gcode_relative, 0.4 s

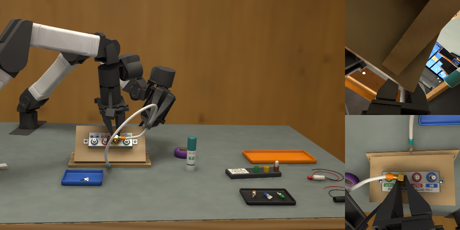R 433 -26 902, 4 22 -97, -95 -30 -11, 12. L 525 -23 939, 1 -100 -7, 90 4 -44, 6. Camera 637 -1193 1255, -4 97 -23, 100 5 5

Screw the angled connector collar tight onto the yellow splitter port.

T1 G91 G1 X4.0 Y2.1 Z-0.3 A-0.9 B5.3 C-5.9 S26.7
T2 G91 G1 X0.3 Y0.5 Z0.0 A0.0 B0.0 C0.0 S5.0
